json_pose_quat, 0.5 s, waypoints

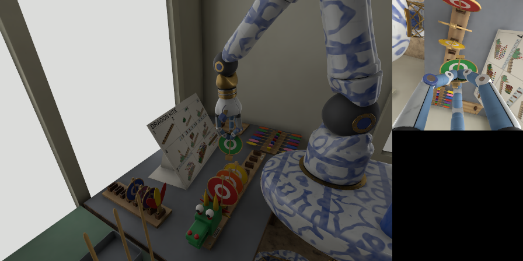R 374 -21 231, -7 -7 -99, 96 -27 -5, 1, tips 0 -8 146, 6 2 146, -10 5 147. Base. Camera 114 580 592, 50 -73 -46, -84 -54 -4
{"arm": {"position": [0.374, -0.021, 0.231], "rotation": [0.008, 0.794, 0.606, -0.050], "gripper": 0.001, "thumb": [0.000, -0.008, 0.146], "index": [0.006, 0.002, 0.146], "middle": [-0.010, 0.005, 0.147]}, "base": [0.000, 0.000, 0.000]}

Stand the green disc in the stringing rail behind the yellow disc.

{"arm": {"position": [0.339, -0.041, 0.188], "rotation": [0.002, 0.845, 0.531, -0.064], "gripper": 0.000, "thumb": [0.000, -0.001, 0.142], "index": [-0.005, -0.002, 0.140], "middle": [0.002, -0.003, 0.140]}}
